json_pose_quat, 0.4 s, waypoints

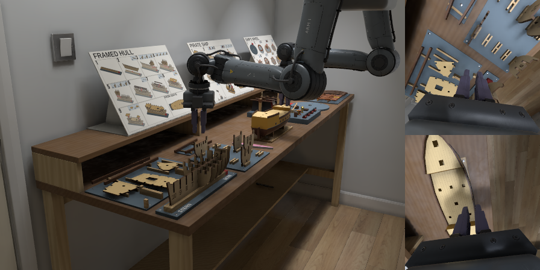R 302 -271 942, 0 0 -100, -100 1 0, 16. L 417 233 935, 1 0 -100, -92 -39 -1, 16. Base. Camera -215 1296 1277, 48 -83 -28, -86 -50 -1
{"right": {"position": [0.302, -0.271, 0.942], "rotation": [0.001, -0.704, 0.710, 0.002], "gripper": 0.016}, "left": {"position": [0.417, 0.233, 0.935], "rotation": [0.003, -0.835, 0.550, -0.001], "gripper": 0.016}, "base": [0.000, 0.000, 0.000]}

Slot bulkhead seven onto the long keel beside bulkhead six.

{"left": {"position": [0.454, 0.177, 0.931], "rotation": [0.001, -0.719, 0.695, -0.004]}}
